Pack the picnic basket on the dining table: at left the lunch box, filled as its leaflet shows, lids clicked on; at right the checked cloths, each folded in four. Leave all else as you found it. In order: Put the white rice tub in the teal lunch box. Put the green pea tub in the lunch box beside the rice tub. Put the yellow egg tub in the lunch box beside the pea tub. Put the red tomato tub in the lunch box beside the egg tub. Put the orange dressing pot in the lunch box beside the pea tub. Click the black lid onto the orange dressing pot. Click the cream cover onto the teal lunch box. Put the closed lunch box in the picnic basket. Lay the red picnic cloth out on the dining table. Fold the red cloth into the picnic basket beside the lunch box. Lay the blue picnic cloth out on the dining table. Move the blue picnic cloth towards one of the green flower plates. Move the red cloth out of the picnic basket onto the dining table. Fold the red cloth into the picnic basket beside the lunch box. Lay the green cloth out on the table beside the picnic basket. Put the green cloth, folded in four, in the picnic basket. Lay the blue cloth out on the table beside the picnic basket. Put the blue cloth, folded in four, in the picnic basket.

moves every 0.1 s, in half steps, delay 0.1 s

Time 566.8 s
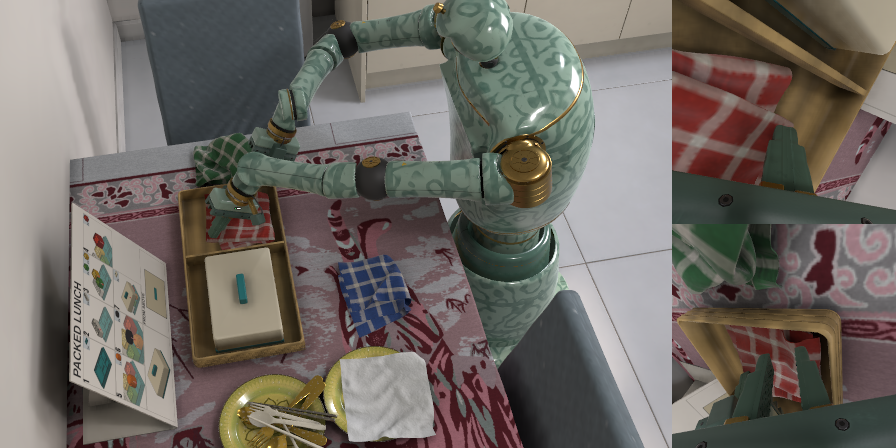C552 R450892591458585468585549517023e502852675 L423902558447582477425443468000e519839547

L500504500500498500500
L502506500
L502506500e506508522
L502498500e500500500
Le497498493
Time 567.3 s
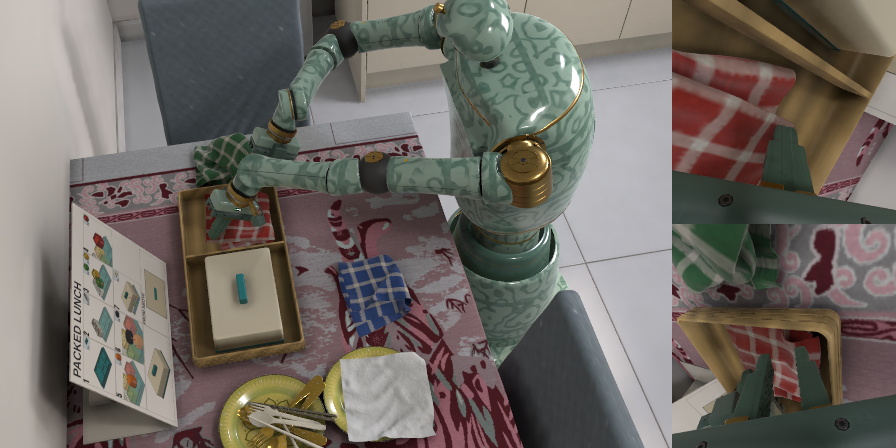C552 R450892591458585467585549517023e502852675 L423903558447582477425443467000e520841552

hold
hold
hold
hold
L501500496e496498481
L502500492502502500500e490494459
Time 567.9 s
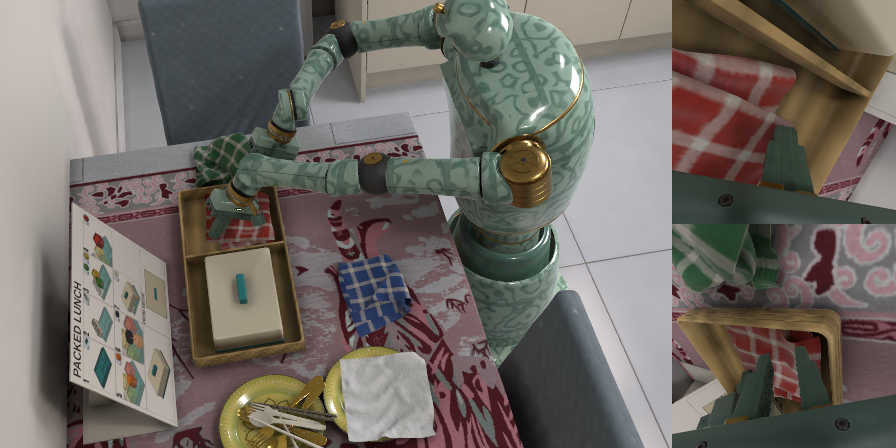C552 R450892591458585467585549517023e502852675 L423903558447582477425443467000e520840550

L502500488e491492455
L505500487e494492462
L505502487e495494466
L505500487e494496468
L505500487e497496475
